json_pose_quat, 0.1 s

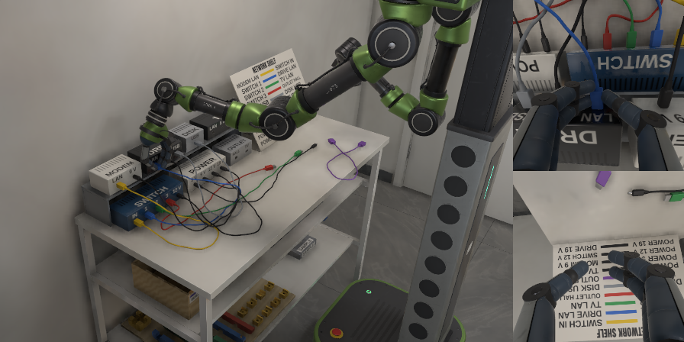R 497 -277 971, 44 0 -90, -1 100 0, 25, tips 0 -21 146, 12 20 146, -12 21 147. L 686 445 913, 2 -8 -100, 15 99 -7, 8, tips 0 12 144, 12 -13 146, -12 -14 147. Base. Camera -381 1452 1764, 49 -71 -51, -81 -58 3
{"right": {"position": [0.497, -0.277, 0.971], "rotation": [0.228, -0.003, 0.974, -0.001], "gripper": 0.025, "thumb": [0.000, -0.021, 0.146], "index": [0.012, 0.020, 0.146], "middle": [-0.012, 0.021, 0.147]}, "left": {"position": [0.686, 0.445, 0.913], "rotation": [0.015, 0.074, 0.996, -0.037], "gripper": 0.008, "thumb": [0.000, 0.012, 0.144], "index": [0.012, -0.013, 0.146], "middle": [-0.012, -0.014, 0.147]}, "base": [0.000, 0.000, 0.000]}

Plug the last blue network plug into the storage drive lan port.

{"right": {"position": [0.498, -0.277, 0.970], "index": [0.012, 0.021, 0.147], "middle": [-0.012, 0.020, 0.147]}, "left": {"position": [0.688, 0.444, 0.913], "rotation": [0.021, 0.074, 0.996, -0.033], "gripper": 0.000, "thumb": [0.000, 0.013, 0.143], "index": [0.012, -0.013, 0.145], "middle": [-0.012, -0.012, 0.145]}}
